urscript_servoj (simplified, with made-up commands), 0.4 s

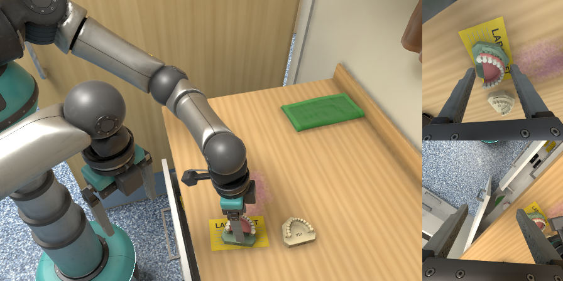R joints 90 8 -80 86 -91 100 -102, 397 59 203, 0 0 -100, 0 100 0, 80. L joints 49 32 -40 80 41 -99 59, 506 238 49, 14 11 -98, -56 83 1, 58. Torso joints 338. Camera 693 -71 700, -45 51 -74, 75 66 0
right: servoj([1.5653, 0.1432, -1.3890, 1.5011, -1.5903, 1.7509, -1.7845])
right: rq_move(0)
left: servoj([0.8498, 0.5503, -0.7029, 1.3878, 0.7174, -1.7334, 1.0364])
left: rq_move(71)
set_torso([0.338])

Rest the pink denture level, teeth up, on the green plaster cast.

left: servoj([0.8700, 0.5566, -0.6896, 1.4218, 0.7302, -1.7846, 1.0534])
left: rq_move(1)
